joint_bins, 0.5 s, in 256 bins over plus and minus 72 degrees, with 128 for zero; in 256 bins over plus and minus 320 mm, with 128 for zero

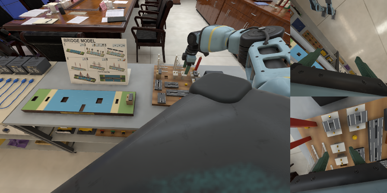R joints 110 69 -117 56 105 -70 -62, 458 -657 902, 0 0 -100, -73 68 0, 64. L joints 127 65 -79 121 -67 110 -119, 358 304 1181, 0 0 -100, 0 100 0, 110. Torso joints 474. Base. Head -38 51. Camera 127 -47 1388, 50 -39 -78, -61 -79 0

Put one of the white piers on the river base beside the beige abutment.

118 123 127 120 135 135 123 149 128 128 128 128 128 128 128 255 128 128 128 128 128 128
